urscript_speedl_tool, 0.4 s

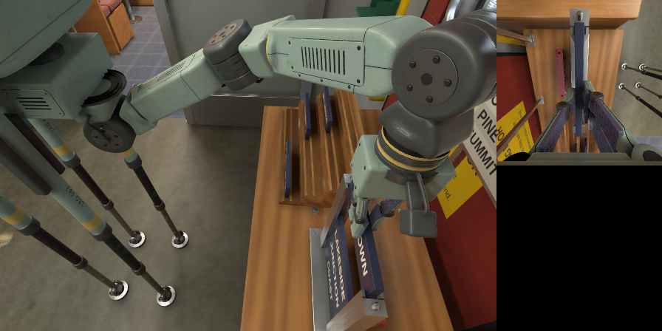R 157 361 192, 1 100 1, -99 0 10, 11. Base. Camera 652, -3 77 64, 100 4 0

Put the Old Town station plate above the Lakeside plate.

speedl(in_tool([-0.001, -0.001, 0.155, 0.00, 0.00, 0.00]), a=5)
rq_move(255)
set_base([0.000, 0.000, 0.000])
